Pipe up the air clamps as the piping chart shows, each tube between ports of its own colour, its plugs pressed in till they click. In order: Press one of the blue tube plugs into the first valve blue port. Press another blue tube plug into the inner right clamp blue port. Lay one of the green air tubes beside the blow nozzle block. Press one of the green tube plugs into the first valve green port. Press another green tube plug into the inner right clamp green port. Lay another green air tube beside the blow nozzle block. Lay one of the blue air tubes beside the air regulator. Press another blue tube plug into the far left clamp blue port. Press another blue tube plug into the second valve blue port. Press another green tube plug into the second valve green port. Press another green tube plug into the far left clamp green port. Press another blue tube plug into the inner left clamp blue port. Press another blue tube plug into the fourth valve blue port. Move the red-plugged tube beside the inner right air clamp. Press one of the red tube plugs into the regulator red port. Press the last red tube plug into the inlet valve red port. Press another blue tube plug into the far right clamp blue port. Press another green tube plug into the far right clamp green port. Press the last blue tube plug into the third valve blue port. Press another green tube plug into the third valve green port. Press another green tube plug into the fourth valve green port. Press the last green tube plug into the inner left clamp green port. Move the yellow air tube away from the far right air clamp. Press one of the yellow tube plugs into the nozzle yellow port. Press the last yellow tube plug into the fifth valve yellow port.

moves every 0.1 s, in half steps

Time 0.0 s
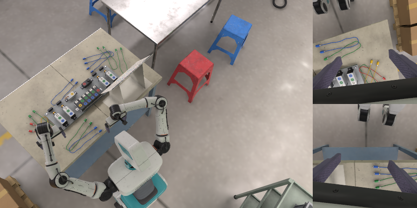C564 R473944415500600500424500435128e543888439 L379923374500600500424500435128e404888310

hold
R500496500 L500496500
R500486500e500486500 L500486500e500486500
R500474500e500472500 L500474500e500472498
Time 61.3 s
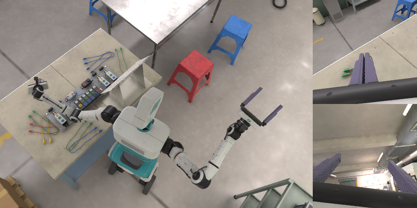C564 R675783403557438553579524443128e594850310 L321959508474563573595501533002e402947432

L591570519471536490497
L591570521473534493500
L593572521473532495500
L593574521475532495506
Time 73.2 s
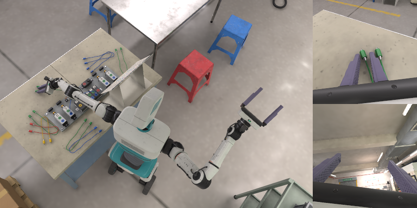C564 R676783402557438553579524443128e594850310 L305997505421562502503500600026e397909459

L484506498
hold
hold
hold
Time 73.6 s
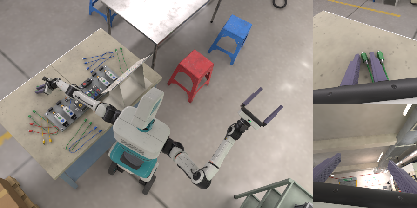C564 R676783402557438553579524443128e594850310 L304997504421562503503500600026e397910460

L498506500500500500474
hold
hold
hold
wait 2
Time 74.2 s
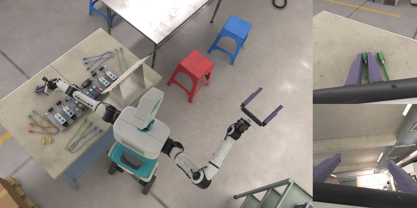C564 R675783402557438553579524443128e594850310 L303997504421561503503500600014e397910460

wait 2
L502502502
L502476502501498496500
L504444501503494492500
L516418498508488481500
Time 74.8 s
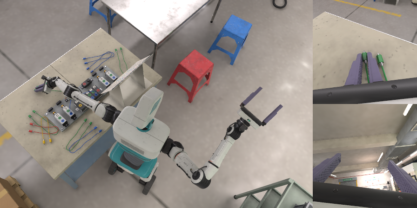C564 R675783403557438553579523443128e594850310 L303992505423564502501499600014e395905457

L532410498510484471500
L546402498512488466500e471444427
L556398497510492469500e477452424
L562396496509494473500e484462433
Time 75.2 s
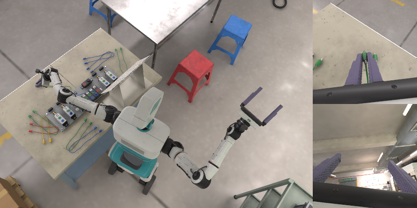C564 R675783403557438553579524443128e594850310 L313971504439579501491492599014e389892442

L570398499509496473500
L582408498509498473500
L594420496507500473500
L606436497507502471500
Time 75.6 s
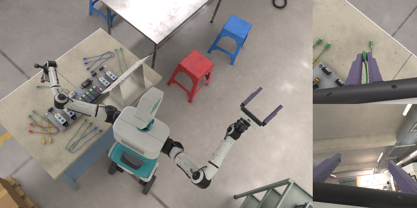C564 R675783403557438553579524443128e594850310 L330950504455589506488487598014e388885430

L617452498507504471500
L623468499505504471500
L627482497503502471500
L631494498503502471500
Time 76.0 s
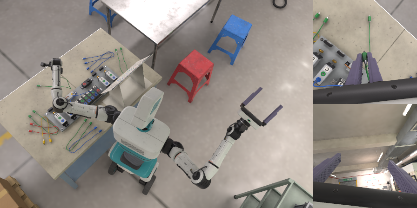C564 R675783403557438553579524443128e594850310 L356942503474596511488486598014e388883422

L631502498502502469500
L629512496500502468500
L627518497500502466500
L625528497499500462500
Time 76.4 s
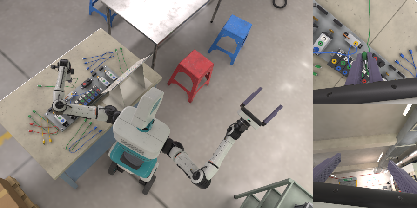C564 R675783403557438553579524443128e594850310 L384944503496599513487487598014e387885419

L619538498499500458500
L609550499499498456500
L598558498500494454500
L584564498502490449500
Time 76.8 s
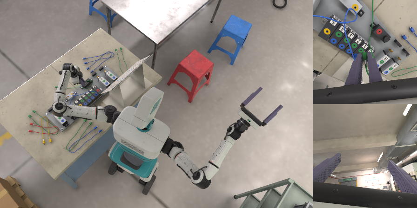C564 R675783403557438553579523443128e594850310 L408954502528595512481493598014e386890418

L568566498502486449500
L542566499503484455500
L518564500504484463500
L504556500502490480500
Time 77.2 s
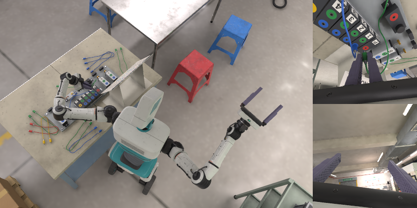C564 R675783403557438553579523443128e594850310 L418969502557580519469499595014e386898416

L500546500
L500526500
L500508500
hold
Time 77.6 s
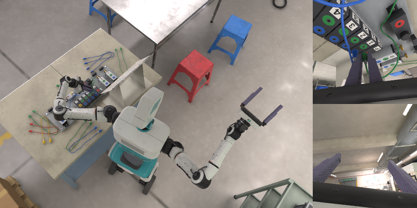C564 R675783403557438553579524443128e594850310 L418975502558579520468500595014e385900417

hold
hold
L500512500504500500500
L500522500506500501500
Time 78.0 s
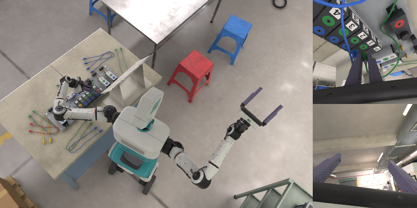C564 R675783403557438553579524443128e594850310 L418976502558579521468499595014e385900417

L500522500
L500518500
L500516500
L498516500500500502500
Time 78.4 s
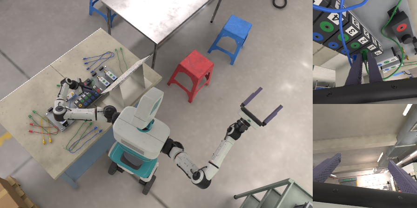C564 R675783402557438553579524443128e594850310 L418979502558578522468497595014e385901416

hold
hold
hold
L498518500499498504500
L498526500497498506500
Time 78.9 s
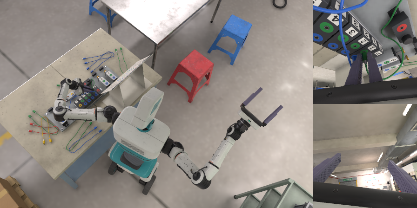C564 R675783402557438553579524443128e594850310 L418980502558578523467497594014e385902416

L496530500497500506500
L496536499497500506500
L494540499497500506500
L494538499497500508500
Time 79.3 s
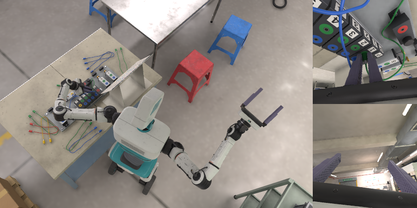C564 R676783402557438553579524443128e594850310 L418981502557579523467497594014e385902417

L494540499
hold
hold
L494538499
L496526499497500504500
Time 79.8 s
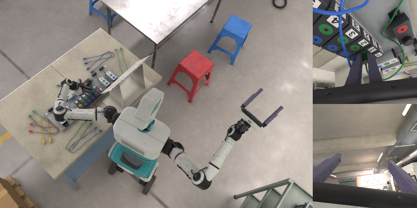C564 R676783401557438553579524443128e594850310 L418981502557579523467496594014e385902417

L498512500496500502500
L500504500498500500500
L500498500
L502496500500500500500
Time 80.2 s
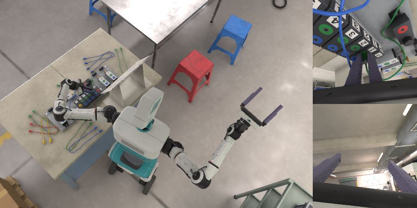C564 R675783403557438553579524443128e594850310 L418981502558578522467497595014e385902417

hold
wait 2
L500500500500500500500
hold
hold
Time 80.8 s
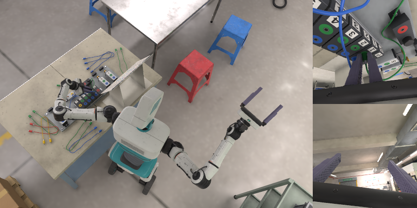C564 R675782403557438553579524443128e594850310 L418981502558579523467497594014e385902417

hold
L500500500500500500510
L500500500500500500508
hold
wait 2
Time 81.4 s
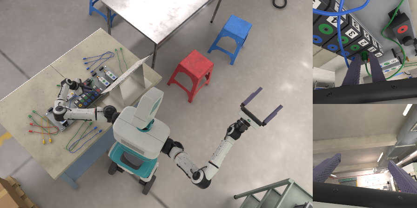C564 R675783403557438553579524443128e594850310 L418981502558579522467497594022e385902417

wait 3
L500498498
L485476494
L466448486
L449424480
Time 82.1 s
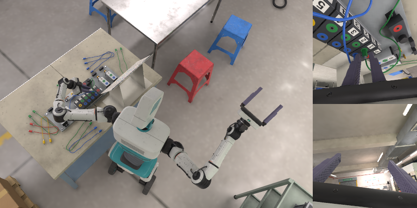C564 R675783403557438553579524443128e594850310 L413973500557579523467497594022e386900414

L441412477
L437406476498500500500
L434404474493502505500
L434412474484504514500
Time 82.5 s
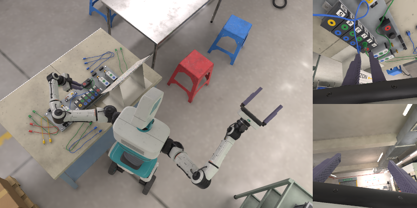C564 R675783403557438553579524443128e594850310 L399953494555581519468499595022e386895410

L436426472475504525500
L440456473466502534500
L446492474461500541500
L452518486463498545500
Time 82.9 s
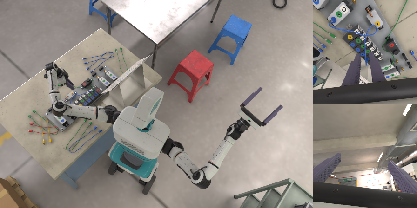C564 R675783403557438553579524443128e594850310 L386946488531595496467514593022e387884418

L453530498468500548500
L453534510472502550500
L452532522476504551500
L452534536482508553500
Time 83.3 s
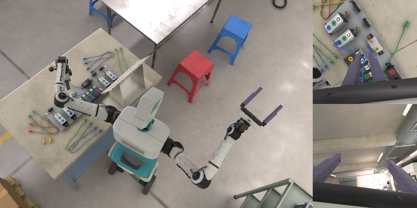C564 R675783403557438553579524443128e594850310 L376952492494597476462520590022e389881431

L453538546486510552500
L458542555492514549500
L463546563496518549500
L466548569500522546500
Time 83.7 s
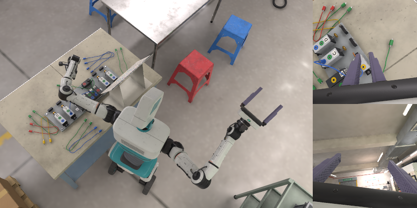C564 R675783403557438553579524443128e594850310 L367962504456586473466512593022e392887447

L469552572503528544500
L472552566505532542500
L477548557507538539500
L481546541506544534500
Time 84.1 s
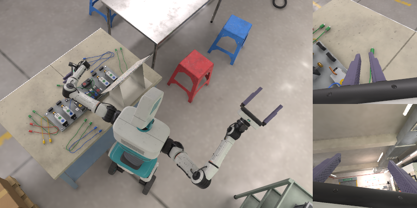C564 R675783403557438553579523443128e594850310 L361973517428569491489501599022e395896456

L484546520503544526500
L489544507502530514500
L490542503500514504500
L492528501
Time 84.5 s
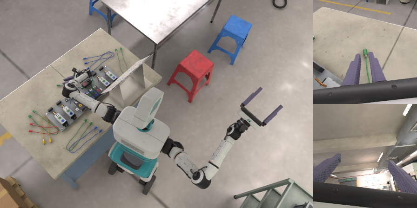C564 R675783403557438553579524443128e594850310 L358982519421562506508500600022e395897456

L496512499
hold
hold
L480518502500500500508
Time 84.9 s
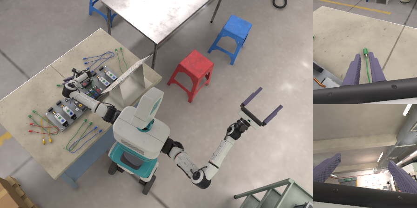C564 R675783403557438553579524443128e594850310 L358983519422562506507500600022e395897456

L458536505
L450544504500502500500
L454540504
L462534503
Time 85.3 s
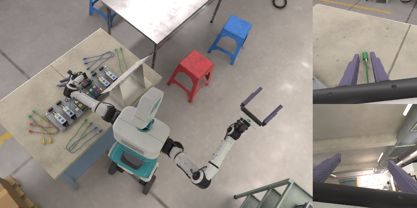C564 R675783403557438553579523443128e594850310 L348992520421562506508500600030e396902458

L468528502
L480524500
L492520501
L498514502
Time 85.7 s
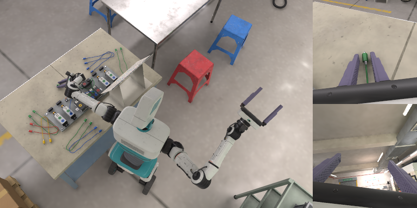C564 R675783403557438553579524443128e594850310 L344997520421562506508500600030e397906459

L500506500
hold
hold
L500506500500500500470
hold
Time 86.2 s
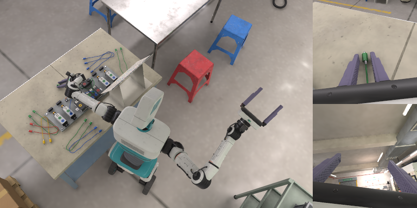C564 R675783402557438553579524443128e594850310 L344997520421561507508500600030e397906459

hold
hold
hold
hold
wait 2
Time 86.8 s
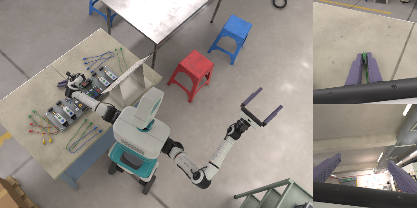C564 R675783402557438553579524443128e594850310 L344997520421561507508500600014e397907459

L500488498498500498500
L500460498496498499500
L493428489489490495500
L486412465479482491500
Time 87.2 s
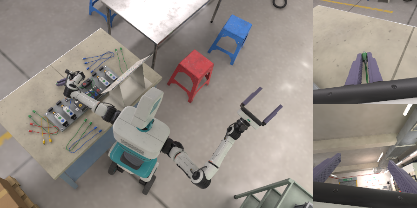C564 R675783403557438553579524443128e594850310 L343989519422563502505504600014e396902458

L481408442474478485500
L477410428476482483500
L476412418479484478500
L481414412481484476500e490438453
